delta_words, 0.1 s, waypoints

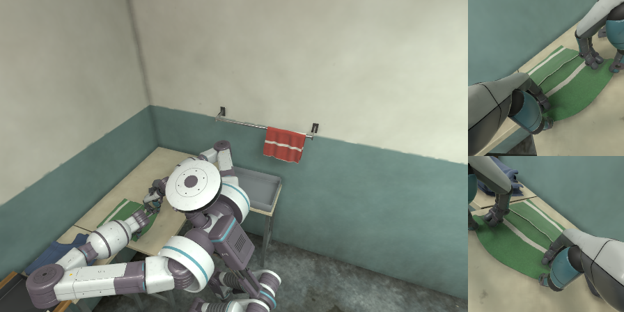R -505 1270 1127, 0 100 0, -98 0 21, 23, tips 21 36 154, 30 78 155, 6 80 154. L -568 1270 943, -1 100 1, 88 1 -48, 20, tips 21 -37 154, 30 -77 155, 6 -79 155. Base. Camera 2093, 0 59 80, 100 -1 0

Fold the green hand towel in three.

R left 4 down 2 away 1 tipaway 0 close 14t500507500i500491500m500492501 L left 4 down 1 away 2 tipaway 0 close 17t500491500i500512500m500508500 B500500500
